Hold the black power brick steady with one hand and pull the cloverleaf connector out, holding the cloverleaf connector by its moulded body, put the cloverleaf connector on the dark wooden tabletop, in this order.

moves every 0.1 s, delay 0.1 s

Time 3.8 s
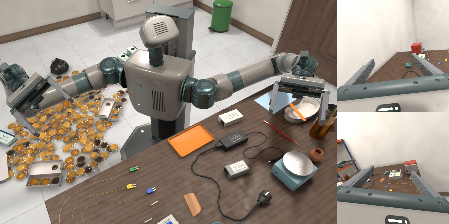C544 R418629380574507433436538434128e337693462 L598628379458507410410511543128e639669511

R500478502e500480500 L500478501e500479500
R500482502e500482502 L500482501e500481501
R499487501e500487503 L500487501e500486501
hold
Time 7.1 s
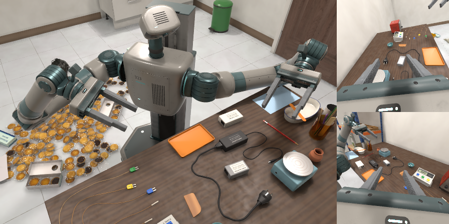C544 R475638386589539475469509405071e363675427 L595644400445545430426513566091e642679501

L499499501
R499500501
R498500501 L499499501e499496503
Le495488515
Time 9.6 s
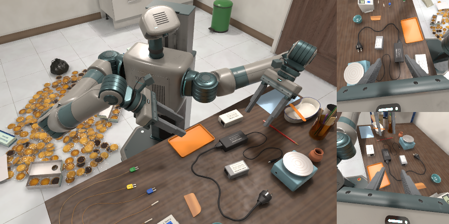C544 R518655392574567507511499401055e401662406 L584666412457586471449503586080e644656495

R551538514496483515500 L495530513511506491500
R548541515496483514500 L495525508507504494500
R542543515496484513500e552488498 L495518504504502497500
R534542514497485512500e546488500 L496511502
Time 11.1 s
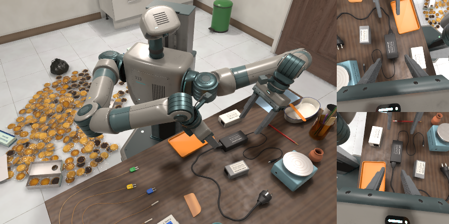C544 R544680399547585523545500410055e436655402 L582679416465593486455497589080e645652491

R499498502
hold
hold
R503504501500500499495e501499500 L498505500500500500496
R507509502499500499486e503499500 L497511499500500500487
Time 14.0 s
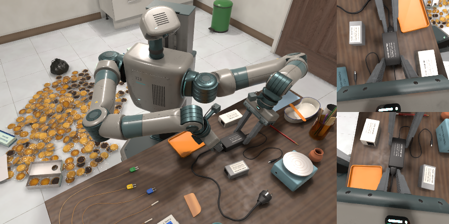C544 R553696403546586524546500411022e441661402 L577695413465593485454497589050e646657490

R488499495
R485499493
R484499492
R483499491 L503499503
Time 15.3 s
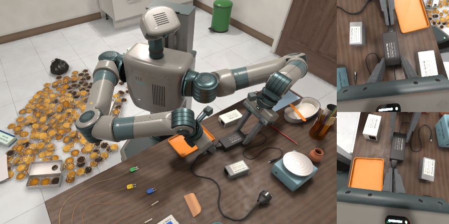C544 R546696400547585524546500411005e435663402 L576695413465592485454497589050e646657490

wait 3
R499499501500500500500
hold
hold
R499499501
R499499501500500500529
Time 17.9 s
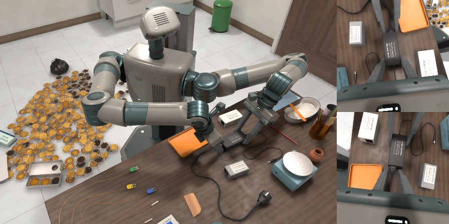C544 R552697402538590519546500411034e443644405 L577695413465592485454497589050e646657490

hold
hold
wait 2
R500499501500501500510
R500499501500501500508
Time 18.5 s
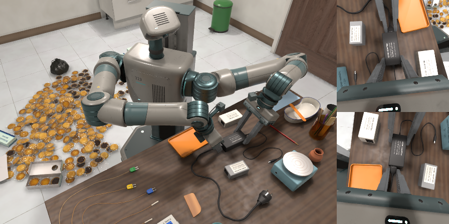C544 R552697402538590520546500411021e443644405 L577695413465592485454497589050e646657490

R500499501
hold
R500499502e501493502
R502498503e504481505
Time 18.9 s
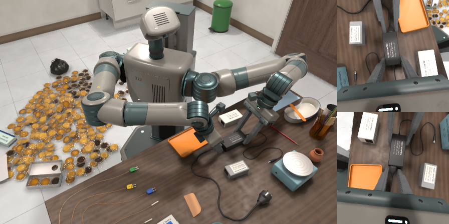C544 R552697402538590519545500411029e443644405 L577695413465592485454497589050e646657490

R503498503e505475507
Re505481506
hold
R500499501
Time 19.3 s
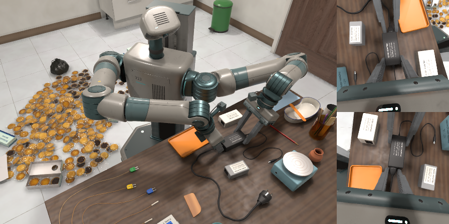C544 R553697403538590519545500411029e444637407 L577695413465592485454497589050e646657490

hold
hold
R499499501500500500471
hold
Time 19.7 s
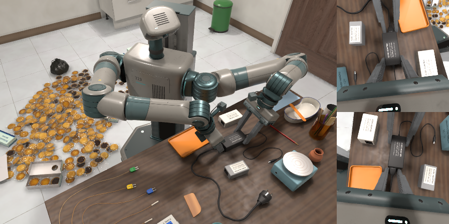C544 R553697403538590519545500411029e444637407 L577695413465592485454497589050e646657490

hold
R500499501
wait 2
R498499500
R496499499
R494499498
R492499497
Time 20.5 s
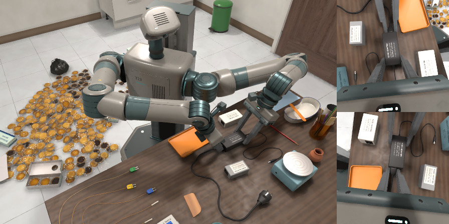C544 R553697403538590520545500411022e443637407 L577695413465592485454497589050e646657490

R490499495
R489499495
R488499494499500501500
R487500493
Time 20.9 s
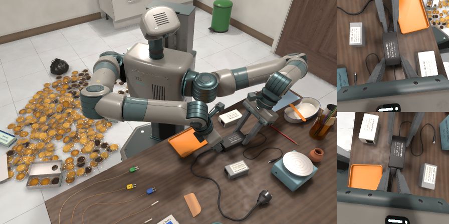C544 R552696403539590520545500411022e442638407 L576695413464592485454497589050e646657490

R487500493
R488500494
hold
R497499500
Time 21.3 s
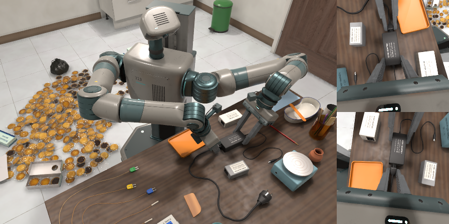C544 R548697400539590520545500411021e439638406 L576695413465592485454497589050e646658490

hold
hold
R496499498499500502500
R493499495497500505500
R489499491496500508500
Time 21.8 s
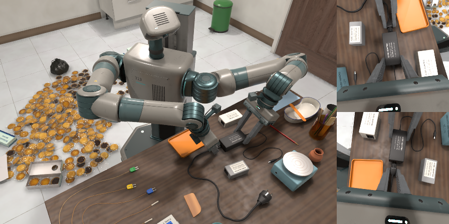C544 R548697400538591519545500411021e439637406 L577695413465592485454497589050e646658490

R488500490495500509500
R490501491495500508500
R492502495
R496501498498500503500
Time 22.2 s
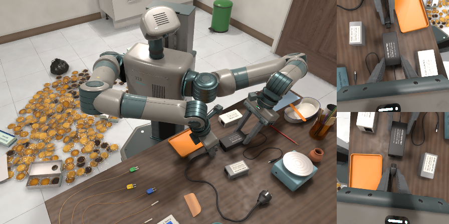C544 R544697397528595515545500411021e443633408 L577695413465592485455497589050e646658490

hold
hold
hold
R499499501500500500514 L500499501500500500514
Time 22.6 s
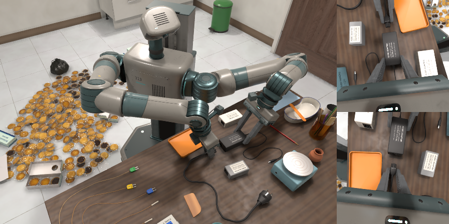C544 R544697396527595514545500411021e443633408 L577695413465592485455497589050e646657490

hold
hold
hold
R498496500 L500496502
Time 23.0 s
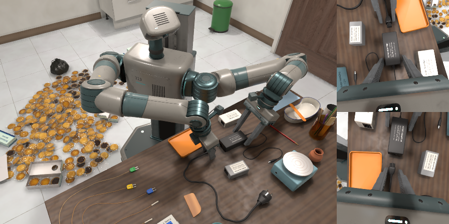C544 R543697396527595514545500411035e443633408 L577695413465592485455497589064e646658491

R497489499 L503489503
R493477498 L508477504
R489462496 L513463506
R486449494499500500540 L517451509500500500540
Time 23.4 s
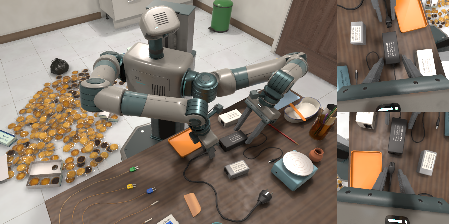C544 R543695395527595514545500411035e442631409 L578692414465592485454497589064e646657491

R484442493500500500540 L520444511500500500540
R484444494500500500540 L519446510501500500540
R486453495500500500540 L516454509501500500535
R490467497500500500538 L511468506
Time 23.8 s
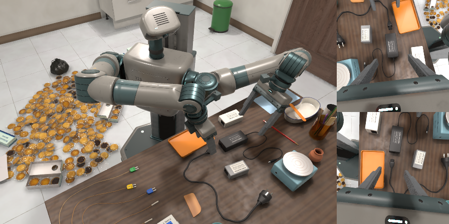C544 R537675393527595513545500411104e439622412 L585673417465592485454497589104e644650492

R495482499
L502493502
hold
hold
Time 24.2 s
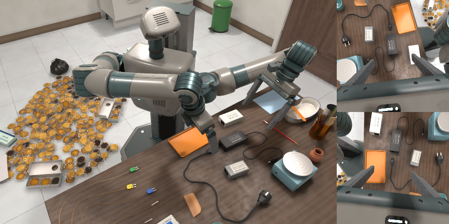C544 R535669392527595514545500411128e439620413 L587668418465592486454496589128e644649492

hold
hold
hold
hold
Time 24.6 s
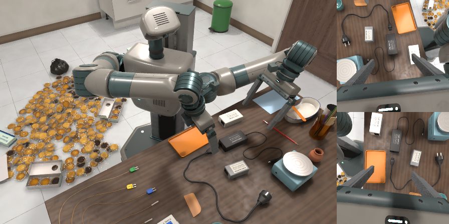C544 R535669392527595514545500411128e439620413 L587668418465593486454496589128e644649492

hold
hold
hold
hold
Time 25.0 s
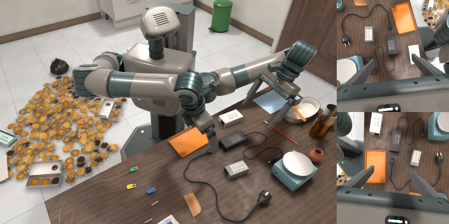C544 R535669392527595514545500411128e439620413 L587668418465593486454496589128e644649492

done
